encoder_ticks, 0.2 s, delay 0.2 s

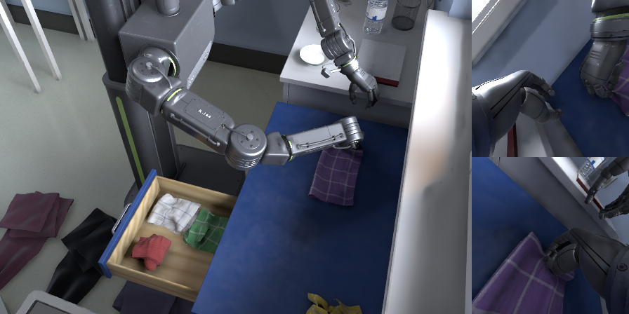R joints 72 17 -83 60 103 -56 -53, 591 -3 121, 0 1 -100, 11 99 1, 0, tips 14 38 100, 18 50 104, 4 50 104, -11 49 102, -23 50 92. L joints 102 35 -115 98 56 -46 67, 609 100 221, 10 -2 -99, -96 25 -10, 29, tips 13 -18 105, 18 -60 105, 3 -60 105, -11 -60 102, -23 -62 92. Torso joints 565. Base. Camera 606 -992 1217, -23 60 -77, 95 32 -3
2864,2246,1106,2725,3222,1408,1450,0,14,38,100,18,50,104,4,50,104,-11,49,102,-23,50,92,3208,2446,745,3161,2684,1522,2816,29,13,-18,105,18,-60,105,3,-60,105,-11,-60,102,-23,-62,92,565,0,0,2048

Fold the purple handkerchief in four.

2860,2254,1107,2729,3221,1406,1445,0,15,47,98,17,41,102,4,47,103,-11,46,102,-23,48,92,3208,2445,745,3159,2685,1523,2814,30,13,-18,105,18,-60,105,3,-61,106,-10,-60,102,-23,-62,91,565,0,0,2048
